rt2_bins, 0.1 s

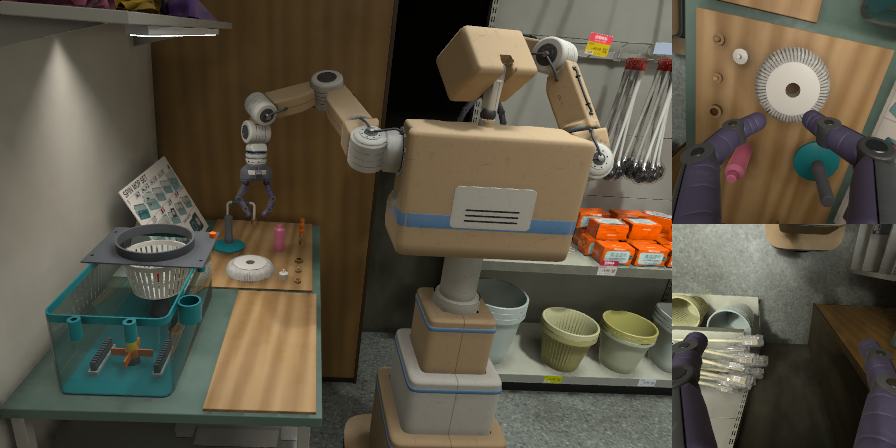R 391 -120 474, 0 0 -100, 0 100 0, 126, tips 0 -74 146, 0 74 147. L 212 572 204, -11 -3 -99, -23 97 0, 30, tips 0 24 146, 0 -23 147. Base. Camera -1134 435 711, 93 -7 -37, -5 -100 7

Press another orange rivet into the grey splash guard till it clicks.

0 128 128 128 128 128 128 0 128 128 128 128 128 128 143 120 124 129 127 115 194 128 128 128 128 128 128 128 128 128
